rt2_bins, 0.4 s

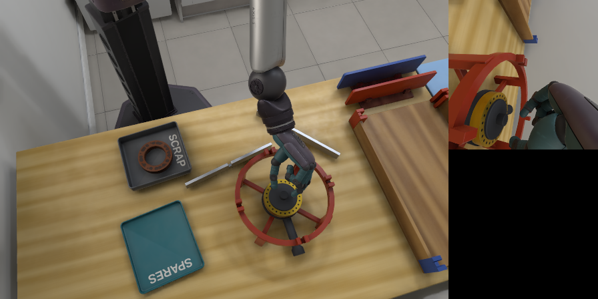R 692 2 113, 36 -63 -69, 87 49 1, 18, tips 15 23 124, 15 70 125, 7 43 72, -10 40 64, -22 39 56. Camera 783 -243 807, -33 25 -91, 61 79 0

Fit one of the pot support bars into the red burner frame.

0 127 127 131 130 128 127 205 128 128 129 128 128 128 128 128 128 128 128 129 128 128 131
